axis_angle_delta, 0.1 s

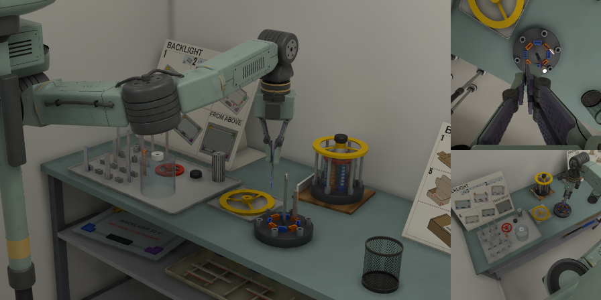R 629 -357 196, 0 -1 -100, 53 -85 1, 3. Camera -604 -1301 827, 70 61 -37, 67 -75 2

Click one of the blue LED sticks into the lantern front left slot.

position: 0.0 0.1 -0.4; rotation: 0.80 -0.37 0.47 0.1; gripper: 0.0
